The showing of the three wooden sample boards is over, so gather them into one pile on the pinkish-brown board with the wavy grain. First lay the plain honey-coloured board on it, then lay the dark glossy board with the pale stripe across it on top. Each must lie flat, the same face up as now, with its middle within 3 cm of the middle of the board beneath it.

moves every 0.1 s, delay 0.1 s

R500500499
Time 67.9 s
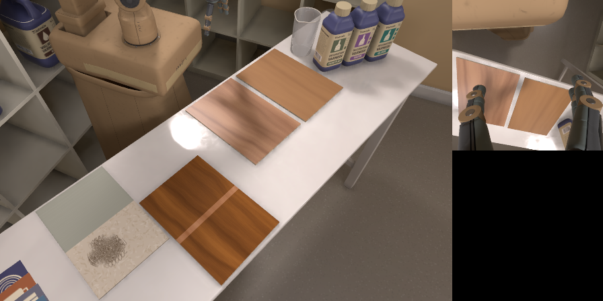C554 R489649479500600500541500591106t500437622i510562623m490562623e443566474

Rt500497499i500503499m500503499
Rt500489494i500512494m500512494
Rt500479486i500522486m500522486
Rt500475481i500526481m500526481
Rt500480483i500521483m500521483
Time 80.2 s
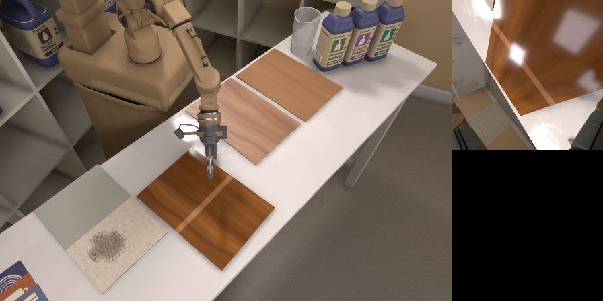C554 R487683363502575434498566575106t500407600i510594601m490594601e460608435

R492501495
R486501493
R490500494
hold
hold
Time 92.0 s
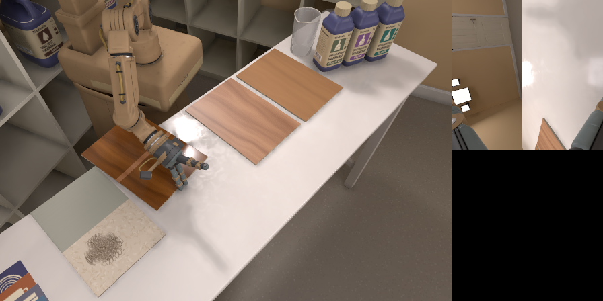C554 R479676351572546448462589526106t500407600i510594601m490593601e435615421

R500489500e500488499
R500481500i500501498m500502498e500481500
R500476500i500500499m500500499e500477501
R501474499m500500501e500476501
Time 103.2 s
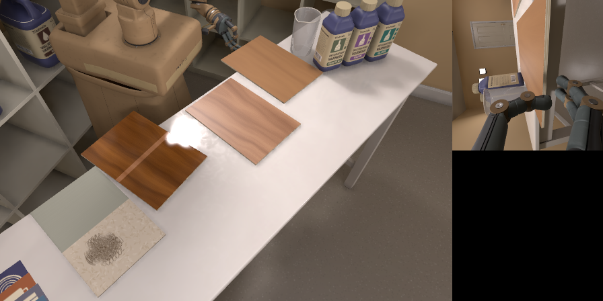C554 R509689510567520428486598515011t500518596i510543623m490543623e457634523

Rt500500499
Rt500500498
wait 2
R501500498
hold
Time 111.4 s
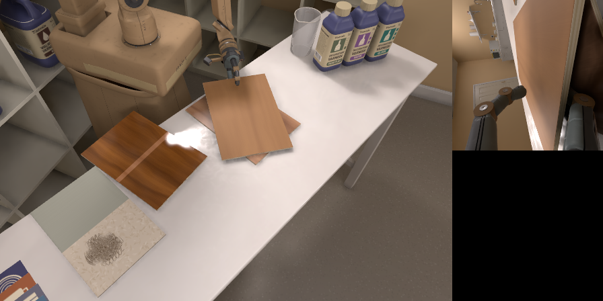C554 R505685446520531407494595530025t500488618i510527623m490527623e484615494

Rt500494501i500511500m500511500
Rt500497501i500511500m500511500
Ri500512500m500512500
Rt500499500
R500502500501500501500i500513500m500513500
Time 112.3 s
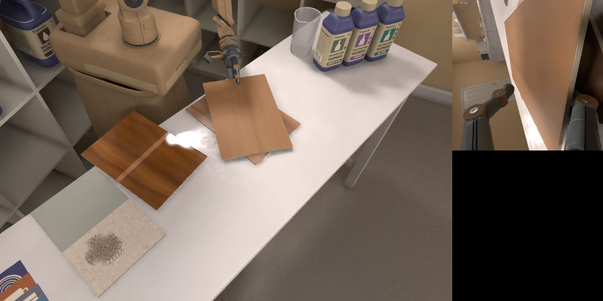C554 R505685447518544412491590543042t500475622i510532623m490532623e483609493

R498502508512500503500
R497502513507500502500
R497502515504500501500i500506500m500506500
R497502516503500500500i500505500m500505500
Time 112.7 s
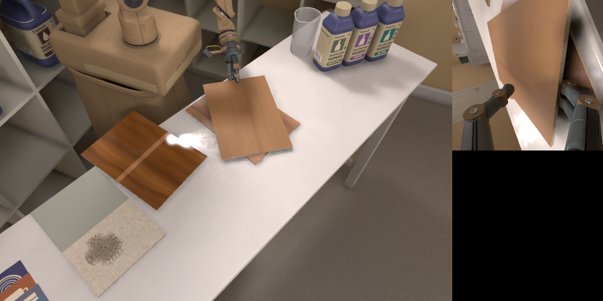C554 R504685452516558420488582557046t500475622i510536623m490536623e481601491

R496502517i500504500m500504500
R496500516502500501500i500504500m500504500
R498492511i500503500
R499483505m500502500
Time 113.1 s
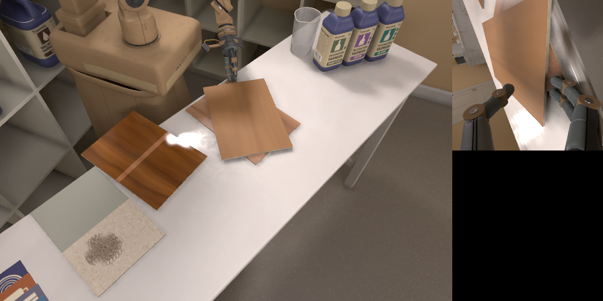C554 R503685459516560422487580559047t500475622i510537623m490537623e479600496

R499487501i500495500m500494500
R499496499i500492500m500491500
Ri500491500m500491500
Ri500492500m500492500
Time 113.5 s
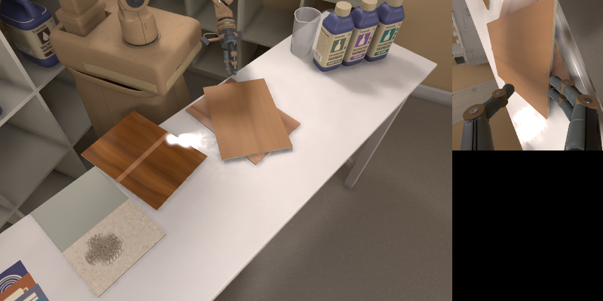C554 R502680460516561422487580559043t500475622i510532623m490532623e476596496

Ri500493500m500494500
Rt500507500i500510500m500510500
Rt500516499i500516500m500516500
Rt500523492
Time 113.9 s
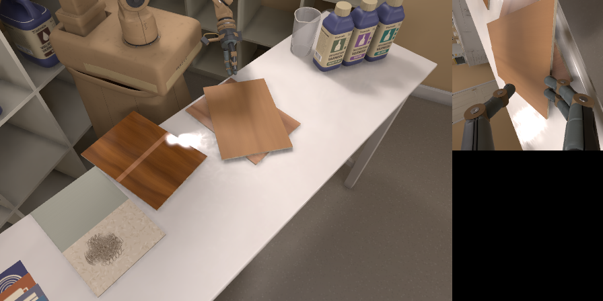C554 R502681460516560422487580559038t500479622i510531624m490531624e477596496

Rt500524488
Rt500522487
Rt500517489
Rt500513491
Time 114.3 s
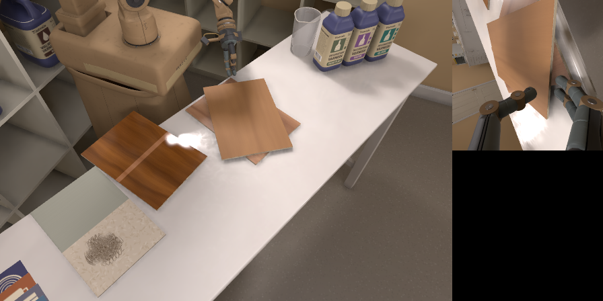C554 R502681460516560422487580559022t500507610i510543623m490543623e477596496

hold
hold
hold
Rt500500499
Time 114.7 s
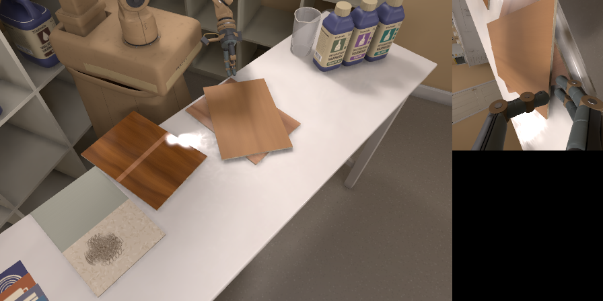C554 R502681460516560422487580559011t500517603i510543623m490543623e477596496

Rt500500497
Rt500500497
R500498496501499500500t500500497
R502493480505495501500t500500497
R502488463510490503500t500500497
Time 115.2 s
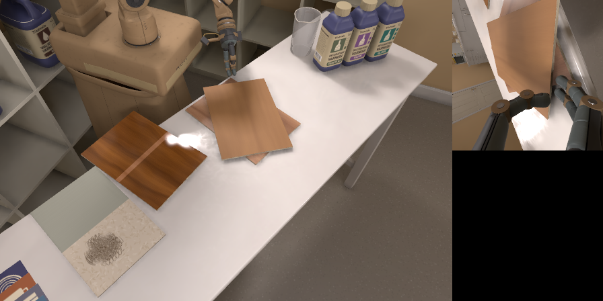C554 R503680459517562423486579560011t500517599i510543623m490543623e476596495

R499485456512487504500
R495484456512487504500
R491484458511487504500
R488484459510486505500
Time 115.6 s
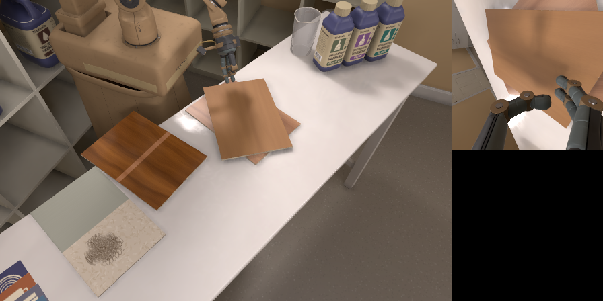C554 R502674440526576440469565569011t500517597i510543623m490543623e471582476

R483483460509485506500
R479483463508486506500t500500501
R479486470506489504500
R482489478504491503500t500500499
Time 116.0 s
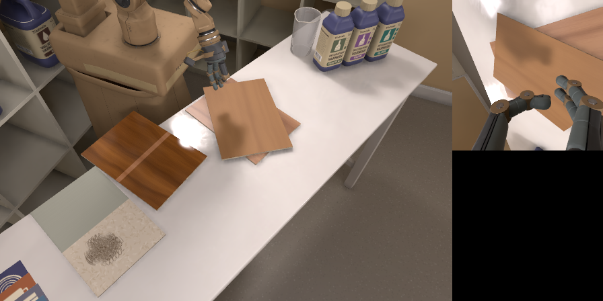C554 R494666425531585458450552569012t500517597i510543623m490543623e456572461

R482491482503492504500t500500498
R483492482502492503500t500500498
R486493485501494501500
R486496489501495502500
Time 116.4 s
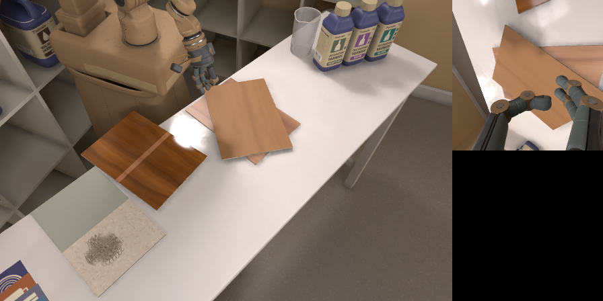C554 R487662417533588466439547564011t500517595i510543623m490543623e447569458

R486496491501496502500
R486496491501496502500
R486496491501496502500t500500501
R486496491501496502500
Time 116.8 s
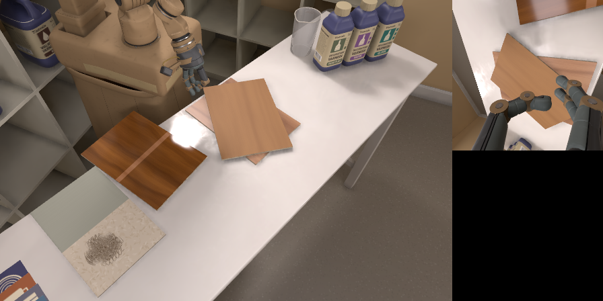C554 R480660414533589470434545560011t500517595i510543623m490543623e442568457

R476495489501493502500
R461492486501490501500t500500502
R451491486500489500500t500500501
R448493488499489500500t500500499
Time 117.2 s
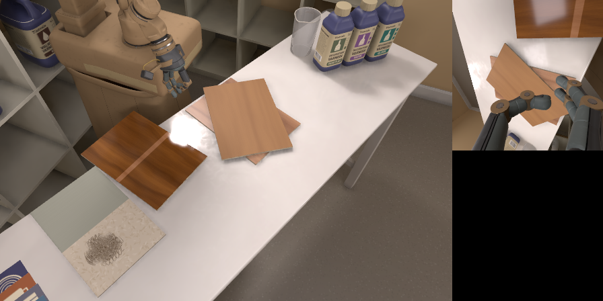C554 R467657409536590476426543552011t500517597i510543623m490543623e437567457

R448496491498490498500t500500498
R448499494497491497500t500500498
R448501497497493495500
R447503499496494494500
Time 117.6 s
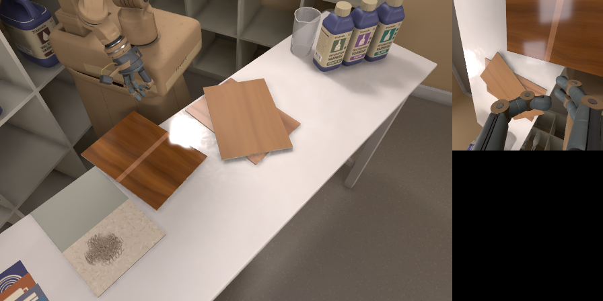C554 R444655406544587478422549539011t500517595i510543623m490543623e428568455

R447507500496494492500
R448511501495495490500t500500501
R451516502494498488500
R454520502494499486500t500500501
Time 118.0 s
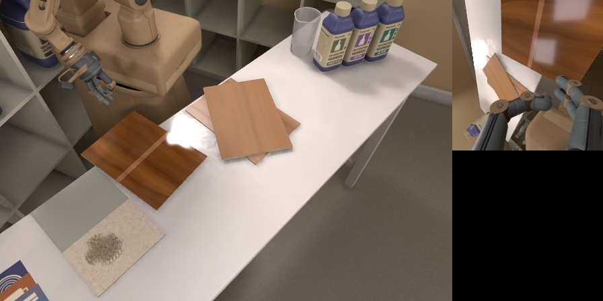C554 R421658406559577476428564529011t500517595i510543623m490543623e413573448

R461523502494500485500t500500501
R468526501494502484500t500500502
R476528500493504484500t500500501
R483530499493505485500t500500499
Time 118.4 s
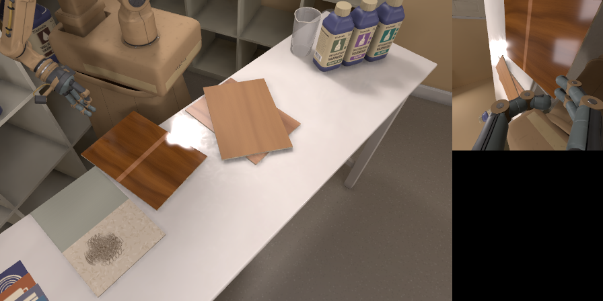C554 R404668407576557469447582522011t500517597i510543623m490543623e392591444

R490532498493505485500t500500498
R495533497493506485500t500500498
R501534496493507486500
R505535494493507486500
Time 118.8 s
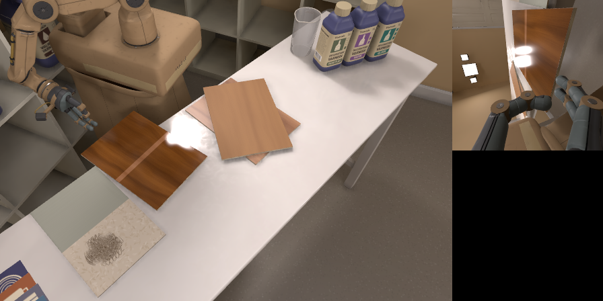C554 R400681406584533457470594515011t500517595i510543623m490543623e381615445

R505525495495506491500
R503510498498503497500t500500501
hold
Rt500500501
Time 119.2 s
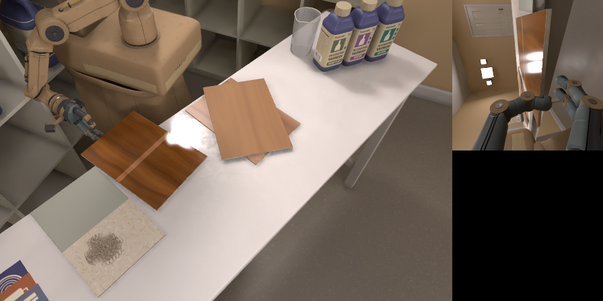C554 R402689405584521451482598510011t500517595i510543623m490543623e380633447

Rt500500501
Rt500500502
Rt500500501
R501501500t500500499
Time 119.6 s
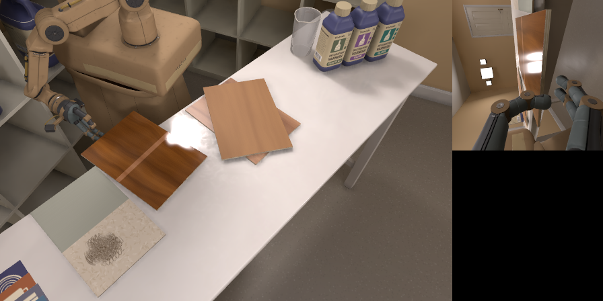C554 R402689405584521450482598511011t500517597i510543623m490543623e380633447

Rt500500498
R501500500t500500498
hold
hold
R510500496
